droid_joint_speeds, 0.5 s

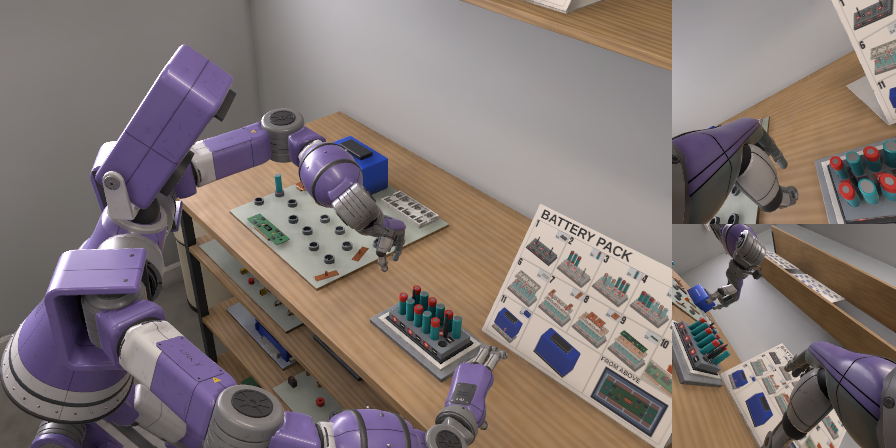R joints 112 54 -110 63 19 47 50, 657 -246 151, 56 48 -67, 21 71 68, 96, tips 15 -12 123, 21 106 124, 4 106 125, -13 107 122. L joints 119 33 -97 103 59 -101 116, 549 152 131, 0 0 -100, -65 -76 0, 15, tips 15 -25 124, 15 -68 126, 6 -42 73, -10 -40 66. Torso joints 437. Base. Camera 367 -1087 1105, 4 82 -57, 100 -8 -3

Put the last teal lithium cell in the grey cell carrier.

[0.00, 0.00, 0.00, 0.00, 0.00, 0.00, 0.00, 0.00, 0.000, 0.000, 0.000, 0.000, 0.000, 0.000, 0.000, 0.000, 0.000, 0.000, 0.000, 0.000, 0.09, 0.91, -0.10, 0.64, -0.18, 0.36, -0.53, 0.85, 0.000, 0.000, 0.000, 0.000, 0.000, 0.000, 0.000, -0.002, 0.003, 0.000, 0.000, 0.000, 0.001, 0.000, 0.000, 0.000]
